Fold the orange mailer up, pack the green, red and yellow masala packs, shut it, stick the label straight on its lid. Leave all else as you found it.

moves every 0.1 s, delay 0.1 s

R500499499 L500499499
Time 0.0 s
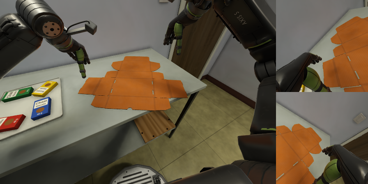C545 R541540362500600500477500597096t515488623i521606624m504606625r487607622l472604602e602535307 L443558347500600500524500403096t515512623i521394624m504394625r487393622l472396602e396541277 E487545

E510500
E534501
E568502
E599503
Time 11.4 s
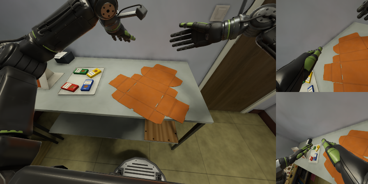C549 R541533352402505479484542589028t556604574i526641601m504653602r482645597l460621588e623549274 L485556360500600500491500400028t555396575i526359601m505347603r482355597l461380588e418540310 E506549

R501497513481512532500e506510492
R501509508480513527500e508506488
R503522506478515524500e510503485
R508534507474518522500e509503485
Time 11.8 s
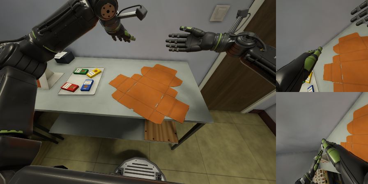C549 R542532359408462500477556579028t556604574i526641601m504653602r482645597l460621588e625552271 L485557360500600500491500400028t555396575i526359601m505347603r482355597l461380588e418540310 E506549

R515550508470521519500e509503485
R520563504467523516500e509502484
R525574499463524514500
R530568496462525513500e505501488
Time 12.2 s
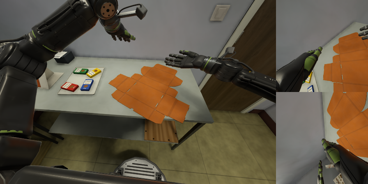C549 R551557364433449554478583551028t556604574i526641601m504653602r482645597l460621588e630553261 L485556360500600500491500400028t555396575i526359601m505347602r482355597l460380588e418539311 E506549

R534549499465526516500
R535530504469526519500
R534521504471526520500e500497500
R530518500471525521500e500499500
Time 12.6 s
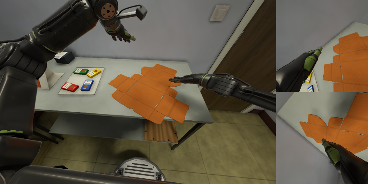C549 R568578366473475593467593515028t556604574i526641600m504653602r482645597l460621588e631553258 L485556361500600500491500400028t555396575i526359601m505347602r482355597l461380588e418540311 E506549

R525516495472523524500
R520511493474523528500
R515506492474523531500e500501500
R510506490473525532500e498504504
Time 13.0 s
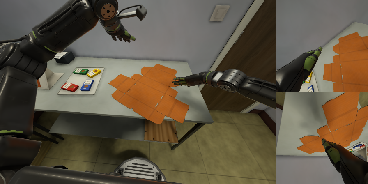C549 R579586365506508599439579497028t556604574i526641600m504653602r482645597l460621588e632552258 L485556361500600500491500400028t555396575i526359601m505347602r482355597l461380588e418540311 E506549

R507510487471527530500e497505507
R505513485471526524500e496506509
R503513483473525518500e495505511
R500511482475524514500l500502497e494506512
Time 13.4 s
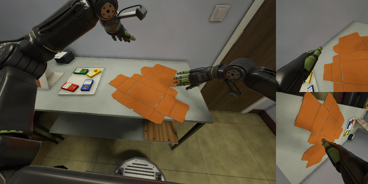C549 R584592359528556578410544501028t556604574i526641600m504653602r482645597l460621587e631554260 L485556361500600500491500400028t555396575i526359601m505347602r482355597l461380588e418540311 E506549

R499509481476522512500e495507510
R498507480478521511500e494506511
R497504480479520509500e495506509
R497502482481518508500e495504509
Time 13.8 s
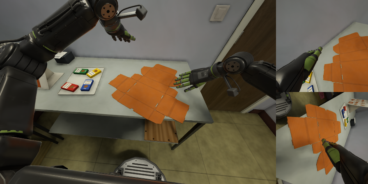C549 R584599348534587536406528521028t556604574i526641600m504653602r482645597l461621588e628557265 L485556360500600500491500400028t555396575i526359601m505347602r482355597l461380588e418540310 E506549

R496501483483516507500e495505508
R496499484485514505500e496505506
R497498485487512504500e496505506
R497499487488510503500
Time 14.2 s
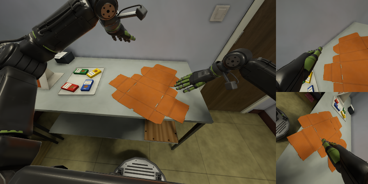C549 R583600341531595509410526535028t556604574i526641600m504653602r482645597l461621588e627559267 L486556360500600500491500400028t555396575i526359601m505347602r482355597l460380588e418540310 E506549

R497498490490508502500
R497497492493507502500
R498497494495505501500
R499498496497503500500e498503503
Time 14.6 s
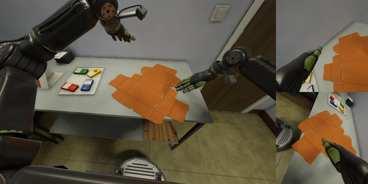C549 R582599335526596489414528543028t556604574i526641600m504653602r482645597l461621588e626560268 L485556360500600500491500400028t555396575i526359601m505347602r482355597l461380588e418540310 E506549

R499499498498501500500e498505502
hold
hold
hold
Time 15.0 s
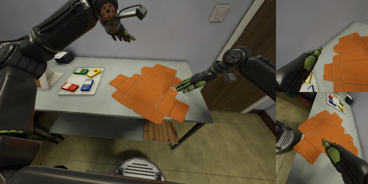C549 R582599335526596486415529543029t556604574i526641600m504653602r482645597l461621588e625561269 L486556360500600500491500400028t555396575i526359601m505347602r482355597l461380588e418540310 E506549

hold
hold
R499498498
R498497498
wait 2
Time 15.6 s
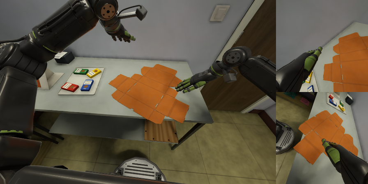C549 R581599334526596486415529543029t556604574i526641600m504653602r482645597l461621587e626561269 L485556360500600500491500400028t555396575i526359601m505347602r482355597l461380588e418540310 E506549

R499506499 L494504498499504501500
R499515499 L488511497498509501500
R499523499501500500500 L479521496497516502500
R499525499 L472529497495522504500
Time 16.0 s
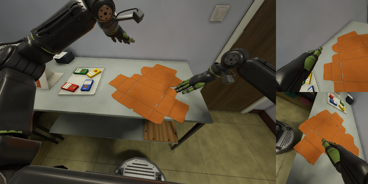C549 R581604335526596486415529543029t556604574i526641600m504653602r482645597l461622587e625563268 L482560360498600498481498402028t555396575i526359601m505347602r482355597l461380588e412544308 E506549

R499519498 L469533498494526504500
R500511499 L468534501494527504500
Rl499502497 L469535504495528504500
L471535505494528505500
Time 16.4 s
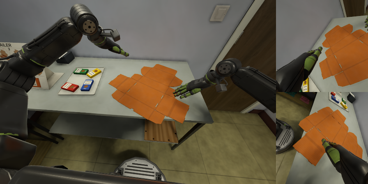C549 R581611334526596487415529544029t556604574i526641600m504653602r482645597l461622587e626565267 L469575360489599492446487417028t556396575i526359601m505347602r482355597l461380588e402553302 E506549

R500499499 L473535508494528505500
L475535510495528505500
L478536511495526504500
L482537510495523504500
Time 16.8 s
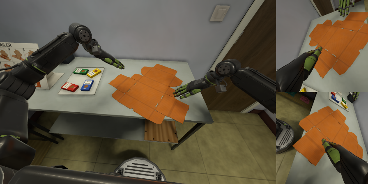C549 R582611334526596487415529544029t556604574i526641600m504653602r482645597l460621587e626565267 L458589363480597490420477444028t556396575i526359601m505347602r482355597l461380588e401557301 E506549

L488539508497517503500
L493538505499510502500e506512502
L497530501500505501500
L499518499
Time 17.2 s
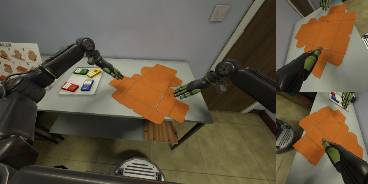C549 R581611334526596487415529544029t556604574i526641600m504653602r482645597l460621587e626565267 L452608367473596490410471468028t556396575i526359601m505347602r482355597l461380588e405564303 E506549

L500509499
hold
hold
hold
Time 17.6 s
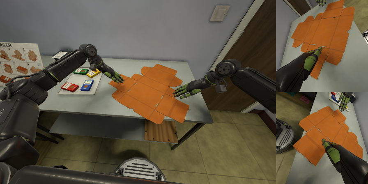C549 R581611334526596487415529544029t556604574i526641600m504653602r482645597l460621587e626565267 L452612367473596491410471469028t556396575i526359601m505347602r482355597l461380588e405565303 E506549

R499499499
hold
L499497498
hold
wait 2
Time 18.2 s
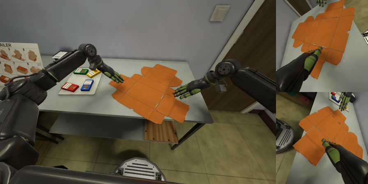C549 R581611334526596487415529544029t556604574i526642600m504653602r482645597l460622587e626565267 L452611367473596491410471469028t556396575i526359601m505347602r482355597l461380588e405565303 E506549

R500505499 L500505499
R500513499 L501513499
R500520499 L501521499
R500524499 L501525498500499500500
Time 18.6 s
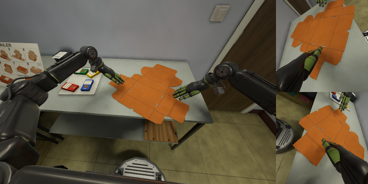C549 R581617334526596487415529543029t556604574i526642600m504653602r482645597l460622587e626567266 L452617367473596490410471469028t556396575i526359601m505347602r482355597l461380588e405568302 E506549

R500523499500500500500 L501523497500498500500
R499519499 L501519497500498500500
R499512499 L501513497500498500500
R500507499i500501498 L500507498
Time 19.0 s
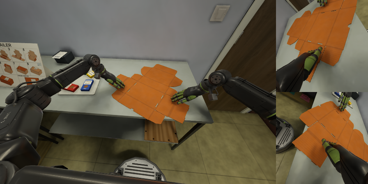C549 R581625334526596487415529543029t556604574i526642599m504653602r482645597l460622587e625570266 L453625366473596489410471466028t556396575i526359601m505347602r482355597l461380588e405571301 E506549

R500503499 Lm499500500
L500502499
Ri500501499
hold
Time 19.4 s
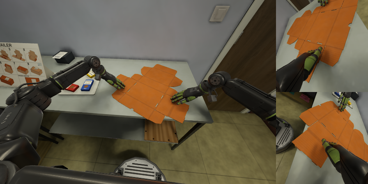C549 R582626335525596488415528544028t556604574i526640601m505654601r482645597l460622587e625571266 L453626367474596490410472466028t556396575i526359601m505346602r482355597l461380588e405572302 E506549

hold
R500502499i500502497m499499501 L500503499
R500504499i500502497 L500504498499499502500
R499507499m499498502l500502497 L500507497499498502500
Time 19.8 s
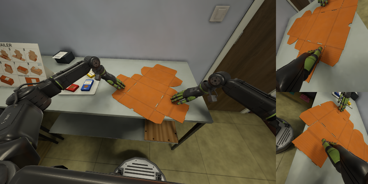C549 R582626335525596488414528544029t556604574i526641600m505654601r482645597l460622587e625571266 L453626367474596490410472465028t556396575i526359601m505346601r482355597l461380588e405572302 E506549

R499509499l500502498 L500509496499498502500m499501501
R500510499l500501498 L499510492
R500510500 L497510487498501503500
R500509501l500501498 L496509482497503503500
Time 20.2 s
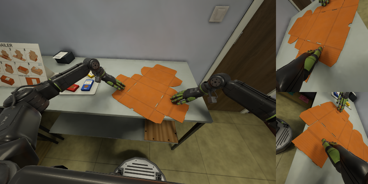C549 R582628336523597490414525544029t556604574i526641600m505655599r482645597l460623585e626572266 L452628365476597491411474463030t556396575i526359600m499343597r482355597l461380588e402573300 E506549

R500508501m498497504l499500500 L494507478497504503500m503504505e489497493
R500508501i500503496l500500501e496499508 L493506476497505504500i503498497m508505506
R500507500i501503495m497496505 L493506475497506504500i503498497m510505507
R500507500i501503495m496495506 L493506474496506503500i504498496m511505507
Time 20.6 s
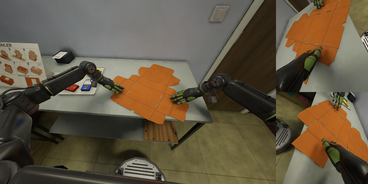C549 R582628337522597490414524544030t556604574i526641600m506657597r482645597l460623585e626571266 L450628357475597493410474465031t556396575i525358599m496343596r482355597l461379588e397572295 E506549

R500507500i502503495l500501499 L494506473496506504500m512505507
R499506500i502503495m496494507 L495505471497505504500i503498496m511507509r500500499
R498506501i502502495m496494508 L495506469i502499496m509508510
R497506501i502502494m497493509 L496506467m510509511r500500499
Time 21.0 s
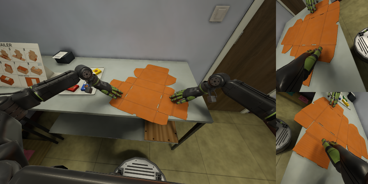C549 R581628338522597490414524544032t556604574i527644597m504658596r482645597l460624584e625572267 L448628346475597493409475469032t556396575i528356597m500342595r482355597l460379588e389571287 E506549

R497506501m497492510 L497505466i501499496m511510512r500500501
R496506501i499500500m499489513 L497505465496503504500i499499499m511511512r500500501
R496506501i499499504m500488514 L497505465i499500501m512512513
R496506501i499498504m501487514 L497506467i499500502m509513514
